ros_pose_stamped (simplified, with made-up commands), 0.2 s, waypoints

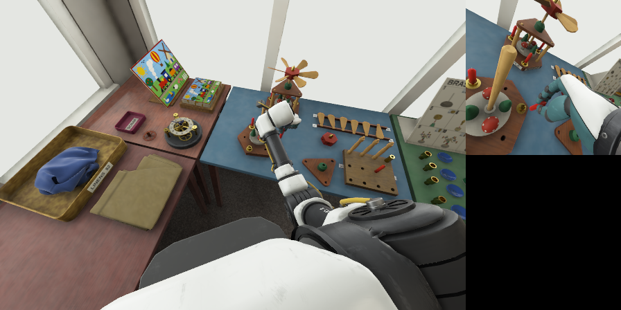R 501 -418 116, 3 -4 -100, 51 -86 5, 2, tips 15 37 124, 23 51 125, 8 58 125, -10 43 56, -22 42 51. Base. Camera 59 -26 732, 52 -18 -83, -32 -95 0
pose: {position: {x: 0.5011, y: -0.4177, z: 0.1158}, orientation: {x: 0.964, y: 0.266, z: 0.008, w: 0.023}}
gripper: {position: 0.0020}
thumb: {thumb_x: 0.0147, thumb_y: 0.0374, thumb_z: 0.1238}
index: {index_x: 0.0234, index_y: 0.0510, index_z: 0.1251}
middle: {middle_x: 0.0075, middle_y: 0.0577, middle_z: 0.1255}
ring: {ring_x: -0.0099, ring_y: 0.0431, ring_z: 0.0559}
little: {little_x: -0.0220, little_y: 0.0418, little_z: 0.0507}
base: {forward: 0.0000, left: 0.0000, turn_left: 0.000}

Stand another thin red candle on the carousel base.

pose: {position: {x: 0.5161, y: -0.4074, z: 0.1046}, orientation: {x: 0.959, y: 0.282, z: 0.005, w: 0.017}}
gripper: {position: 0.0000}
thumb: {thumb_x: 0.0151, thumb_y: 0.0559, thumb_z: 0.1166}
index: {index_x: 0.0208, index_y: 0.0425, index_z: 0.1214}
middle: {middle_x: 0.0058, middle_y: 0.0444, middle_z: 0.1185}
ring: {ring_x: -0.0100, ring_y: 0.0434, ring_z: 0.0558}
little: {little_x: -0.0216, little_y: 0.0419, little_z: 0.0507}
base: {forward: -0.0007, left: -0.0002, turn_left: 0.000}
